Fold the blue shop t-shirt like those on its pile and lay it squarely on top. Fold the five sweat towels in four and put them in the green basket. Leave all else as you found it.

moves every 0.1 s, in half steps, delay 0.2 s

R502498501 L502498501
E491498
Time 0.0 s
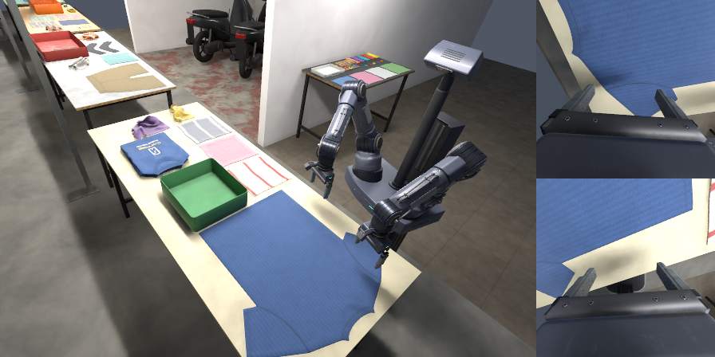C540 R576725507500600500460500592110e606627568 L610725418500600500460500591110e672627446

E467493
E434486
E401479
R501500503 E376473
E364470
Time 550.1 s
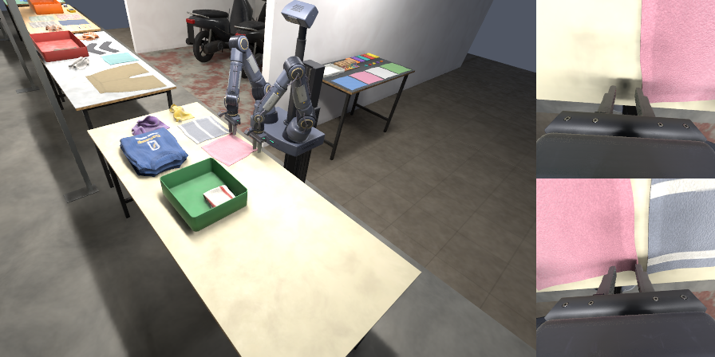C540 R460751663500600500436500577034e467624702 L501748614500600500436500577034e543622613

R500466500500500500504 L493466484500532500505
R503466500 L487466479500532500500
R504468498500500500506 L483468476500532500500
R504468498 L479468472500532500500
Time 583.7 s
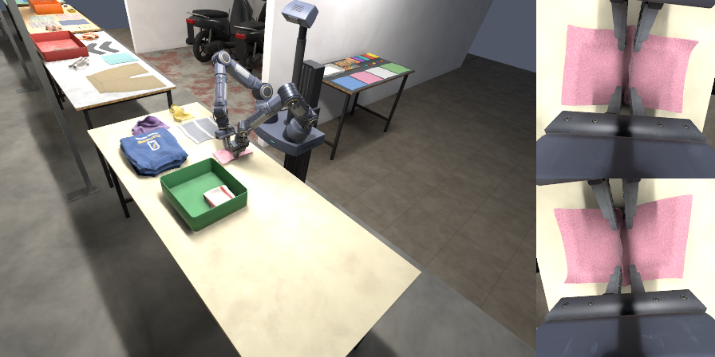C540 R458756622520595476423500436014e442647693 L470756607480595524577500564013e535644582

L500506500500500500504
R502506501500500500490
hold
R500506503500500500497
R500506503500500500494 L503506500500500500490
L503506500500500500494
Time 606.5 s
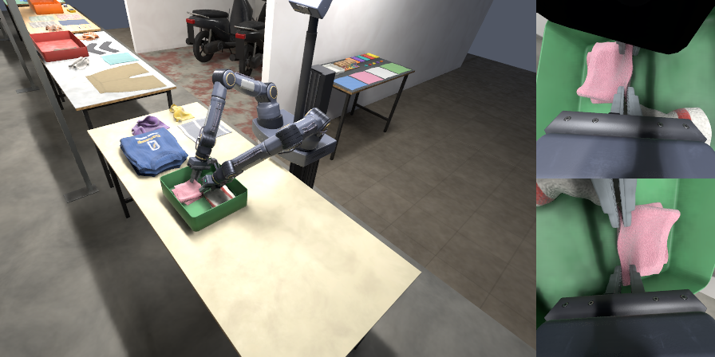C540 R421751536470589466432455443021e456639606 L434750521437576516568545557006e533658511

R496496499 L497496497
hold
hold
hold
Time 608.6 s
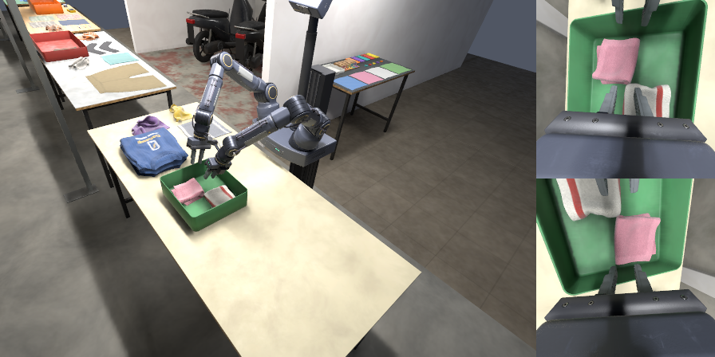C540 R426723542484594470427468439030e451626625 L445724518453588511573532561030e538630522

R503480505500500497500 L504478501
R502490504 L503488503
R502496501501500498500
hold
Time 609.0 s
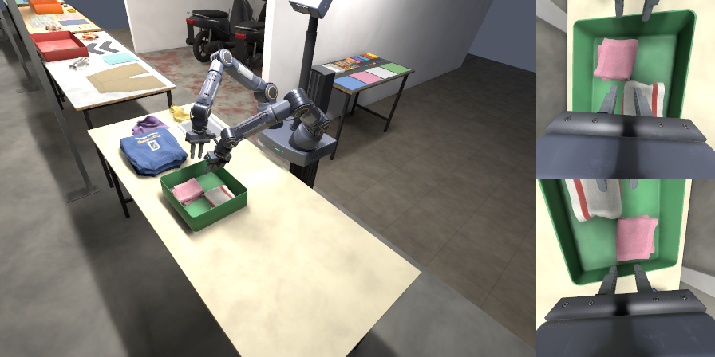C540 R426717544487595471426472439030e451624628 L447717519458590510574528562030e539626526

hold
hold
L502498501
R502498507 L503498500501498498500
R506496515500504500500 L504498501501494498500
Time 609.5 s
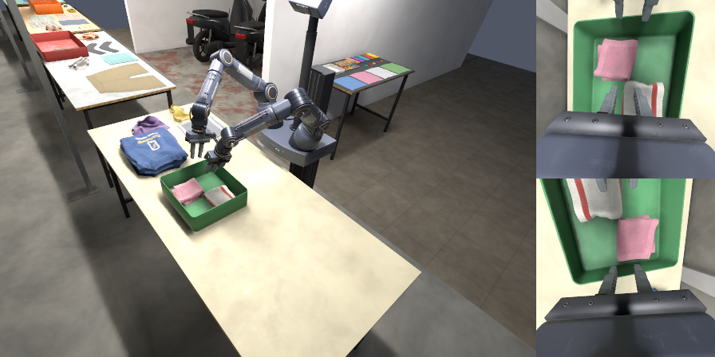C540 R426716544488595472426473438030e451625628 L447717519458590510574528562030e539625526

R512496526501512496500 L506496502501490496503
R521494541502518494500 L510494503504482493500
R527494551504524493503 L513494500506476489504
R534494559505528491500 L516494503507472488500
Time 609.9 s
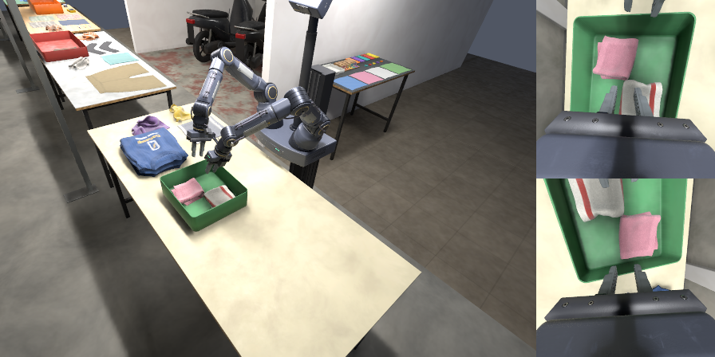C540 R428716547488596473422474443030e451623630 L447717519460591509571525566030e539625527

R538494560505532488505 L515496504507470488500
R540496559505532488500 L515498504507468488500
R542496553506532489504 L515498507507468488504
R543498551506532489500 L515496507507470488500
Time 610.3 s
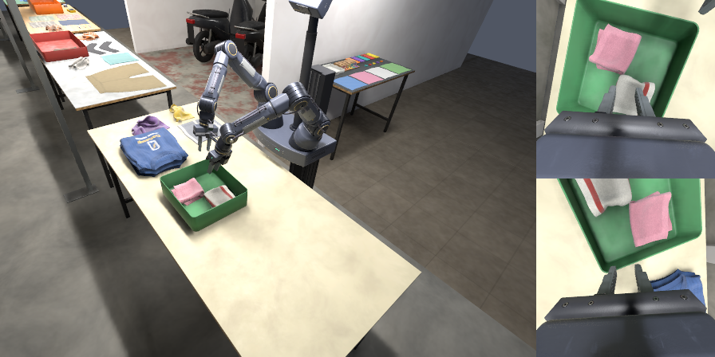C540 R435715560490597478410482460035e456616636 L450716519466594506557516581034e537622530

R544498547505530491500 L515498507507470485500
R546498548503532490500 L512498507507468485500
R547498544505532488504 L512500510507468488500
R546498541506530489500e513486516 L512500510505468491500
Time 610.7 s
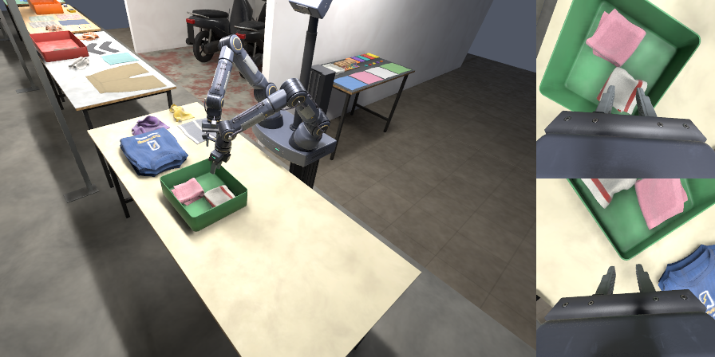C540 R442715569492598483403488479036e461610640 L453716520473596504540507591038e534620535

R545500537505530491500 L509500510505468491503
R540502533505532494500 L506500515502468491500
R539504528504534495500 L502504520502466491500
R543506523503534497500 L500504526501466493500
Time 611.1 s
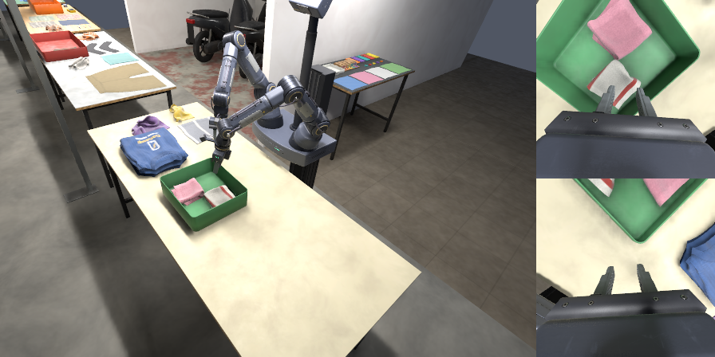C540 R452715579496599488400497505040e465606644 L455716522481598503515500599038e532618539

R543508520503532497500 L496504530501466493500
R544512519505532497500 L492506535504466493500
R546514517505532497503 L488508537504468493500
R547516513504534495500 L488508537501468493500
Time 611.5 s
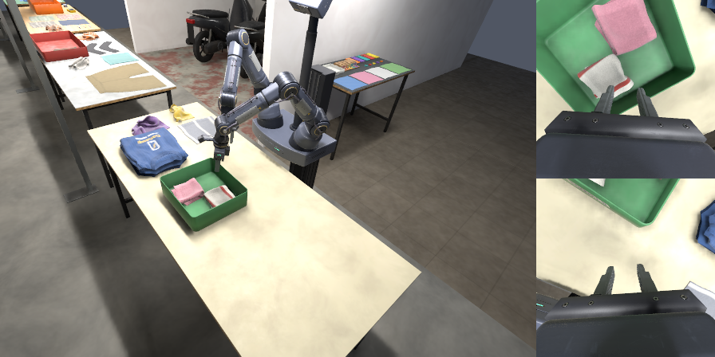C540 R460716583496600491403498526040e470603644 L454717527485599500493499600041e527617545

R549518510503534497500 L487508544501466493500
R550520508503534497500 L484510547502466491500
R552520507503532497500 L482512547504468493503
R552522507504532495500 L479512550502466494500
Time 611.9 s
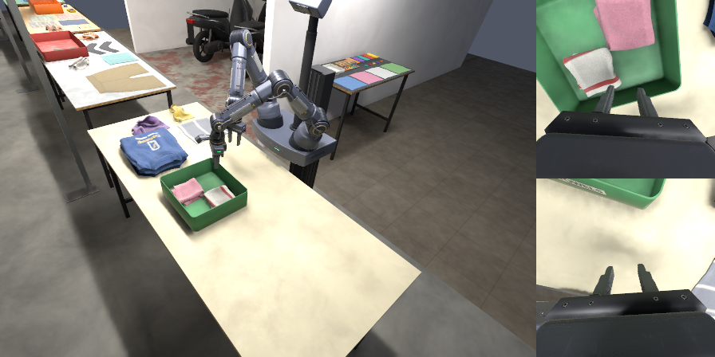C540 R471720586497600496414500552043e474602640 L451719536492600499465498594041e521619552

R550520502504530495500 L480510549501468493500
R546520501504528498500 L479510547502472494500
R537516499503522500500 L484510538502478494500
R526510500501516498500 L491506526501484496500
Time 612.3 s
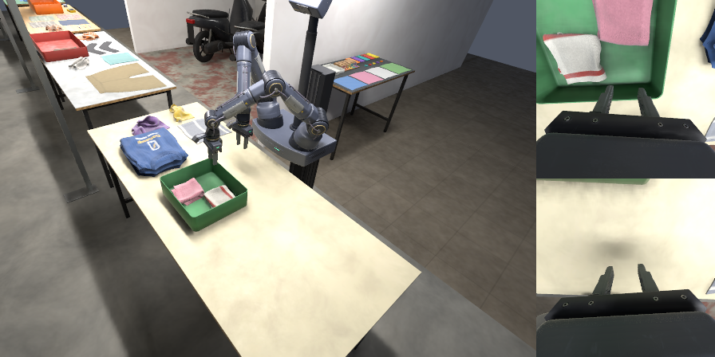C540 R481725587499600499428500570043e479602633 L446722547498600499444499583044e514622560

R516504500 L496502515
L498500506500498500500
R504500501500500500500
hold
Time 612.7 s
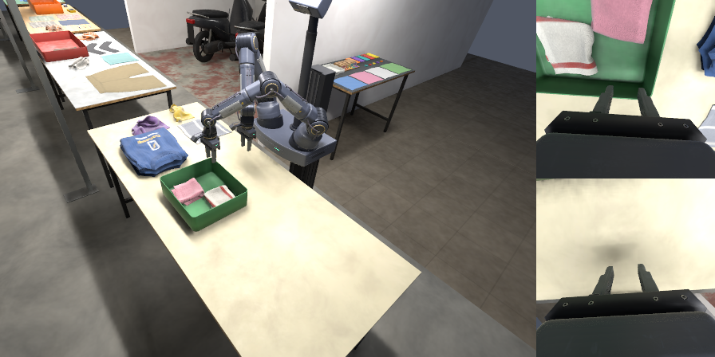C540 R486727587500600500436500576043e482603629 L444724551500600500436500577044e510625564

hold
hold
hold
L503498500
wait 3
B499498500
B498493500
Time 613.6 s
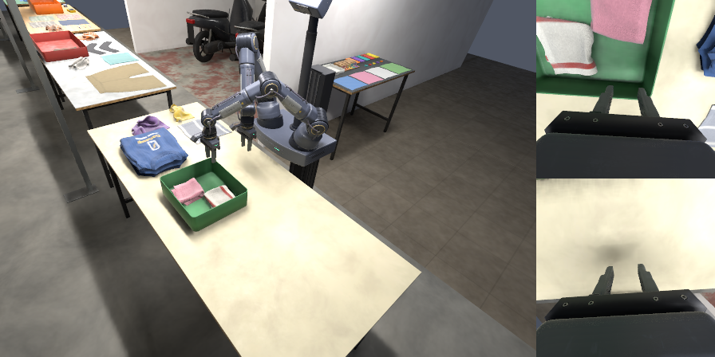C540 R486727587500600500436500576043e482603629 L443723551500600500436500577044e510625564

L502498501 B496484500
B494475500
B491468500
B489460499
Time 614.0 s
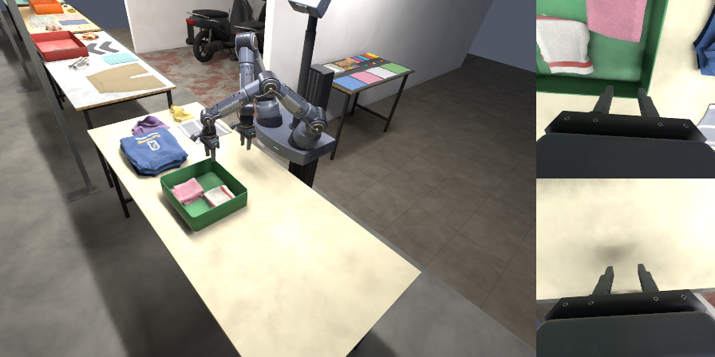C540 R484727590499600500436500576043e481603632 L442724555500600500436500577044e509625567

B487453499
B486448500
B485443500
B484438499
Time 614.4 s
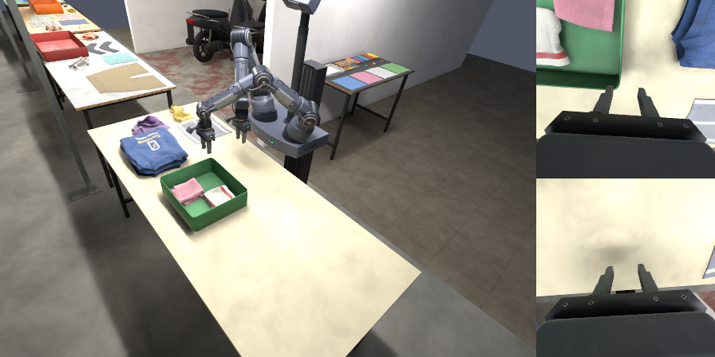C540 R477727605499600500436500577043e474603647 L435723570500600500436500577044e501625582

B482434499
B482433499
B481430499
B482432499
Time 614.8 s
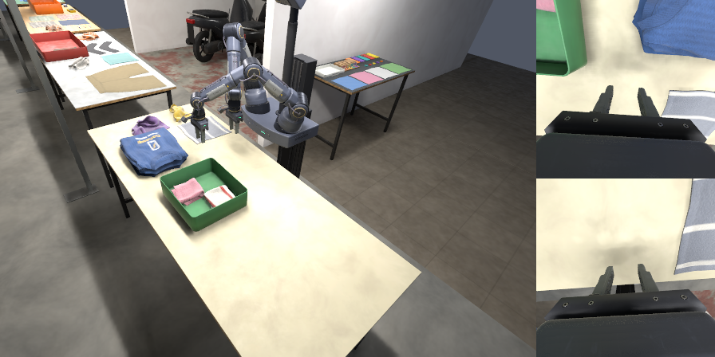C540 R466727629500600500436500577043e462603671 L423723594500600500436500577044e490625606

B481431499
B482433499
B483437499
B484441500
